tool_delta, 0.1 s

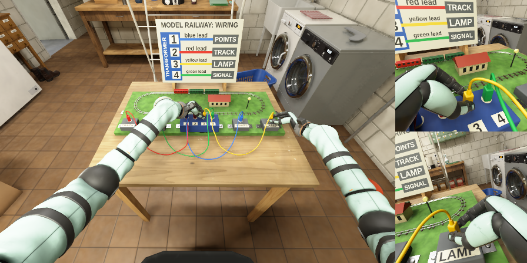R 326 492 508, -77 50 40, 43 -5 90, 1, tips 14 30 104, 14 49 106, 5 37 53. L 23 473 515, 70 71 1, 0 1 -100, 2, tips 14 -28 105, 15 -47 105, 6 -38 50. Base. Head 0 40. Camera 550, 0 75 66, 100 0 0

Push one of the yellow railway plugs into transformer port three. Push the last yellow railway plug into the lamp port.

R498501502500500500499t501519492i502480491m500500501 L491499507499501499499t501478491i502521489m499499503 B500500500
